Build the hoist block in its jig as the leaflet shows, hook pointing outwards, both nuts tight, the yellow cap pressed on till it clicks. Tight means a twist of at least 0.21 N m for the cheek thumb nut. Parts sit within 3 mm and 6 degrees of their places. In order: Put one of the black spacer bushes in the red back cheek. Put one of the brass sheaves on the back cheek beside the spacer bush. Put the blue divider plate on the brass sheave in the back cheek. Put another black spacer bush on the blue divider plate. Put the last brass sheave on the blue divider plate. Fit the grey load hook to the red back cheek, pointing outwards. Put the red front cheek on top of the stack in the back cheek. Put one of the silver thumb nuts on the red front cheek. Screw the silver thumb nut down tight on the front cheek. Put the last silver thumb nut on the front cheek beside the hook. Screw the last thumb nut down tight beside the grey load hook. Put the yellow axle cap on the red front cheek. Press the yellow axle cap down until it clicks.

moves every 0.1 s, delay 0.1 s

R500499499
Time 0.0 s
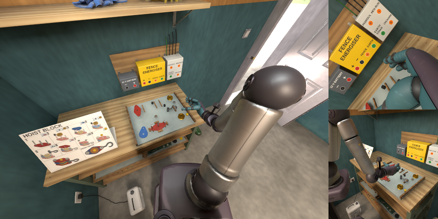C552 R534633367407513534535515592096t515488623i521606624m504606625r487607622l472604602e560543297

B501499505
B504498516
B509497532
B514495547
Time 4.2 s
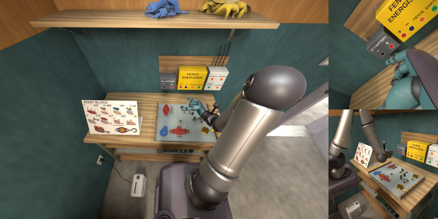C552 R534633367407513534535515592072t515488623i515605624m506543575r490540567l478539560e560543296

R524513520499499494500t500512501i500485501
R538523531498498488500t500510500i500489500
R547532539497496483500t500509500i500489500
R551539543497495478500t500510500i500489500
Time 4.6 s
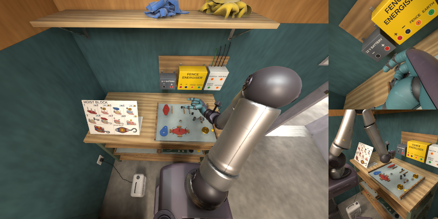C552 R540637373407518533535514593048t515502625i515586626m506543575r490540567l478539560e563546300

R551544544497495475500t500510500i500489500
R548548542497495472500t500509500i500495500
R544552540497495472500t500509500i500495500
R541556537497495472500t500509500
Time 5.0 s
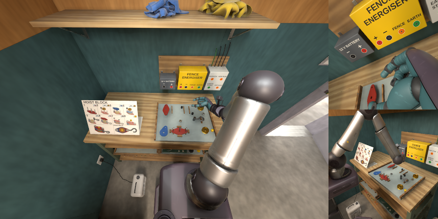C552 R556652387413543526532508594030t515513625i515573626m506543575r490540567l478539560e567555310

R536561533498495474500t500501499i500494499m500500499r500500499
R531567528498496477500t500502500i500499500
R523568521499497482500t500503500
R515561513499499488500
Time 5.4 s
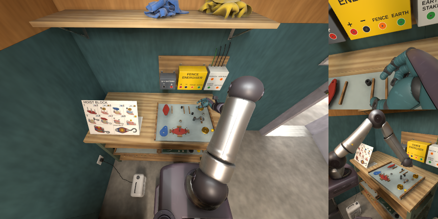C552 R569672398428566519528502596022t515519624i515569625m506543574r490540566l478539560e569567321

R507547506500500493500
R502528502
hold
hold
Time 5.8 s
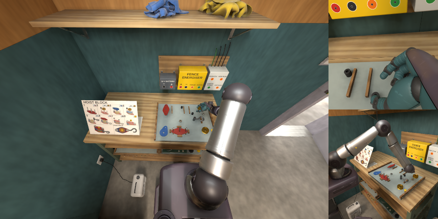C552 R573689401435574518527500596019t515523625i515571626m506543574r490540566l478539560e572579328

R500500499500500500500
hold
hold
R496504501
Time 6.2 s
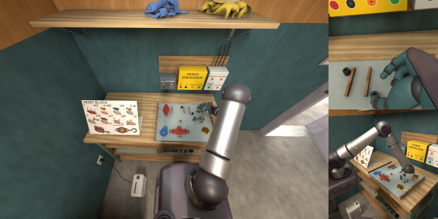C552 R573690402435574518527500596019t515523625i515571626m506543574r490540566l478539560e572580329

R493509503
R490515505
R489519506
R489523506
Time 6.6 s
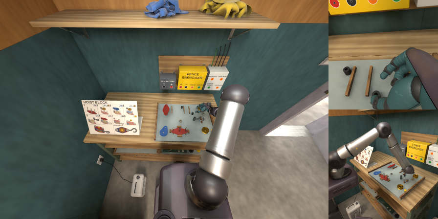C552 R572693403435574518527500596019t515523625i515571626m506543574r490540566l478539560e571582330

R490525505
R492525504
R494524503
R496522501
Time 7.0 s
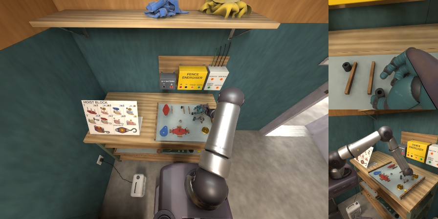C552 R569701405435574518527500596019t515523625i515571626m506543574r490540566l478539560e572588333

R498519500
R499514499
R500510499
R500505499
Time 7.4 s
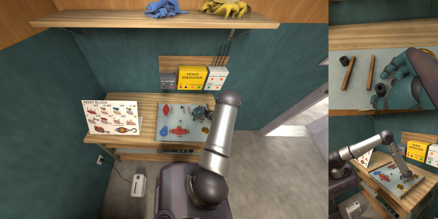C552 R568707405435574518527500596019t515523625i515571626m506543574r490540566l478539560e572594334

hold
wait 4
R500499498
hold
hold
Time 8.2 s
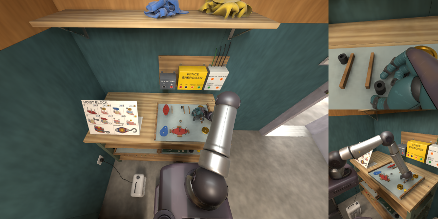C552 R568709405435574518527500596019t515523625i515571626m506543574r490540566l478539560e572595335

hold
Rt500507500i500493500
Rt500513500i501487500
Rt500513500i501487500m500500501
Rt500506498i500493498m500501500
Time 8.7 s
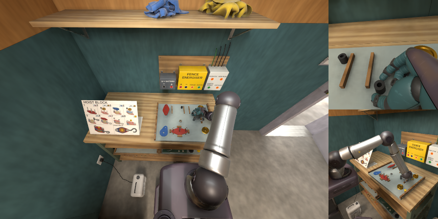C552 R568709405435574518527500596011t515529625i516565626m506543574r490540566l478539560e573595334

Rt500510496i501489496m500500498r500500498l501501498
Rt501517494i502483493m500500497r500500497
R499497499t502518494i503484494m500500497r500500497l501500497
R499487498i503483494m500500497r500500497l500500497
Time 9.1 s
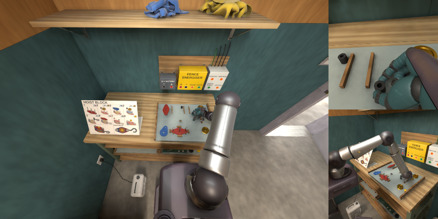C552 R568709405435574518527500596005t515532624i515561625m506544572r490540564l479540558e573595334

R496476496500502500500m500500497r500500497
R486464486500509500500m500500497r500500497l500500498
R473459473500516500500m500500497r500500497l501501498
R461462461500523500500e464443485
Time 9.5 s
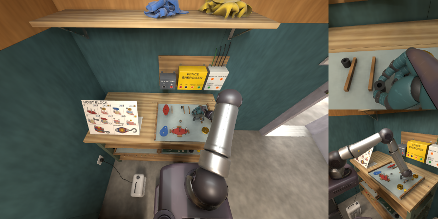C552 R566703404436574520530500595005t515533624i516561625m506544569r490540561l479540555e571589333

R454470454500527500500m500500497r500501497l500501498e450450489
R451478450499530500500e437461494
R450484449499532500500m500500497l500500498
R450487448499533500500
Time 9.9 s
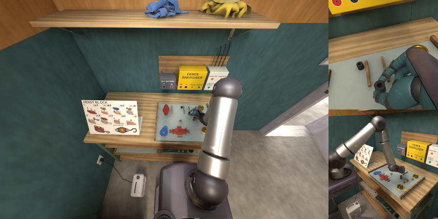C552 R553692392443574537555500584005t515533624i516561625m507544566r491541557l479541553e557572329

R450490448500533499500m500501498r499501499l500501499
R451492449500532499500
R451494450500532499500
R452496451500531500500r500502499
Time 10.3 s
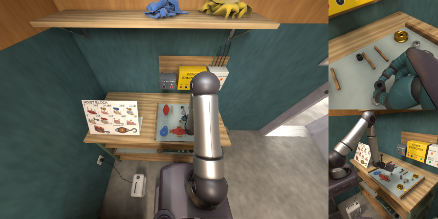C552 R538688377460574555581500559005t515533624i516561625m507545563r490541556l478542551e533565327

R453499453500530500500
R460504460500526500500
R469508469500520500500
R481507482
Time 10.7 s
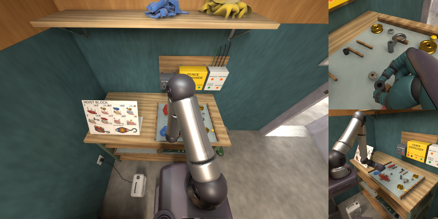C552 R524688362480574564596500529005t515533624i516561625m507545563r490543556l478542551e512564321

R491505491500506500500
hold
hold
hold
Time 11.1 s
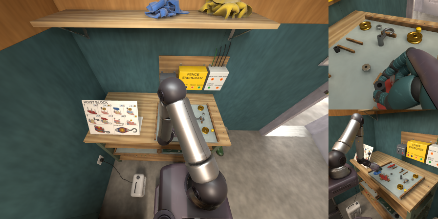C552 R520690358488574566598499519005t515533624i516561625m507545563r490543556l478542551e507567320

hold
hold
R500499501
R500501502500500499500
R501503501
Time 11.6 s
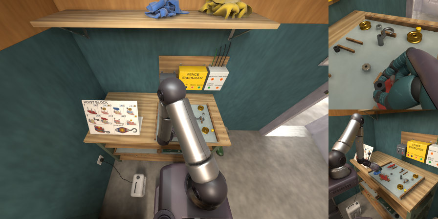C552 R519690358488574566598500519005t515533624i516561625m507545563r490543556l478542551e507567320

R501506500
R501506499
R501506499
R501506499
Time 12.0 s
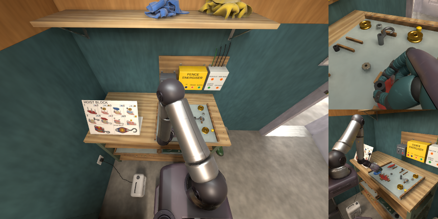C552 R519691358488574566598499519005t515533624i516561625m507545563r490543556l478542551e506569321

R501505500
R501505499
R501504499
R501504499
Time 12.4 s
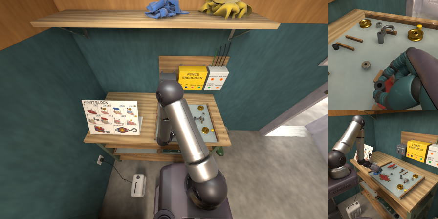C552 R519693358488574566598499519005t515533624i516561625m507545563r490543556l478542551e505571322

hold
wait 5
R502499499
hold
hold
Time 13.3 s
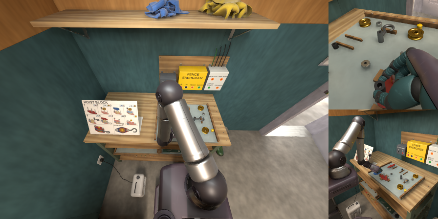C552 R519694359488574566598499519005t515533624i516561625m507545563r490543556l478542551e505572323

Rt504517495
hold
hold
R501504499
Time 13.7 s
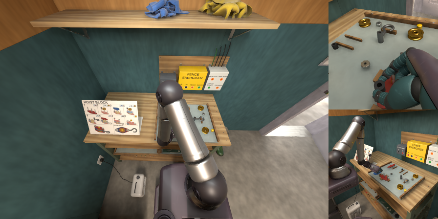C552 R519694359488574566598499519005t517533624i516561625m507545563r490543556l478542551e505572323

R501509499t501517494
R501515499
R501519499
R501522499
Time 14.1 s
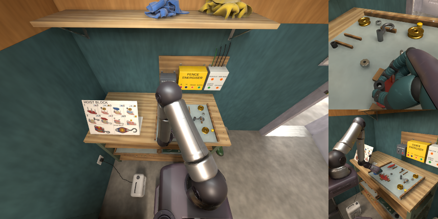C552 R519697359488574566598499519005t517533624i516561625m507545563r490543556l478542551e504574324

R501524499
R501522499
R501518499
R501513499
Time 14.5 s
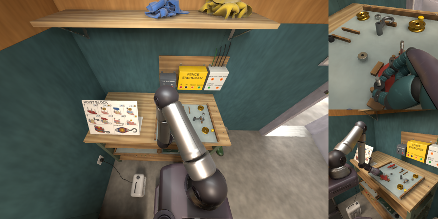C552 R520704359489574566598498519005t517533624i516561625m507545563r490543556l478542551e502582328

R501508499
Rt500516495
hold
R501500499
